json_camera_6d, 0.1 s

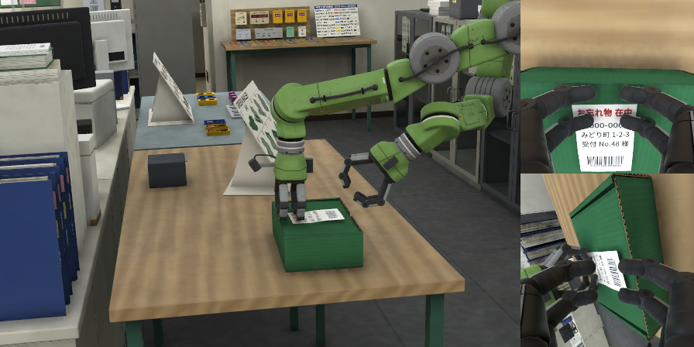R 196 43 1682, -75 61 24, 63 77 2, 22, tips 18 -19 130, 18 19 131, -18 19 130, -18 -19 130. L 64 98 1664, -1 97 26, -9 -26 96, 24, tips 19 20 131, 18 -20 130, -18 -23 132, -18 23 132. Base. Camera 605, -4 -97 -26
{"right": {"position": [0.196, 0.043, 1.682], "rotation": [0.173, -0.168, 0.971, 0.633, 0.774, 0.022], "gripper": 0.022, "thumb": [0.018, -0.019, 0.130], "index": [0.018, 0.019, 0.131], "middle": [-0.018, 0.019, 0.130], "ring": [-0.018, -0.019, 0.130]}, "left": {"position": [0.064, 0.098, 1.664], "rotation": [-0.996, 0.015, -0.086, -0.087, -0.261, 0.961], "gripper": 0.024, "thumb": [0.019, 0.020, 0.131], "index": [0.018, -0.020, 0.130], "middle": [-0.018, -0.023, 0.132], "ring": [-0.018, 0.023, 0.132]}, "base": [0.000, 0.000, 0.000]}

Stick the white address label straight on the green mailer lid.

{"right": {"position": [0.204, 0.035, 1.709], "rotation": [0.045, -0.219, 0.975, 0.689, 0.713, 0.129], "gripper": 0.021, "thumb": [0.018, -0.019, 0.130], "index": [0.018, 0.018, 0.130], "middle": [-0.018, 0.020, 0.131], "ring": [-0.018, -0.019, 0.131]}, "left": {"position": [0.068, 0.089, 1.663], "rotation": [-0.996, 0.010, -0.088, -0.087, -0.258, 0.962], "gripper": 0.025, "thumb": [0.019, 0.021, 0.131], "index": [0.018, -0.020, 0.131], "middle": [-0.018, -0.025, 0.134], "ring": [-0.018, 0.029, 0.135]}, "base": [0.000, 0.000, 0.000]}
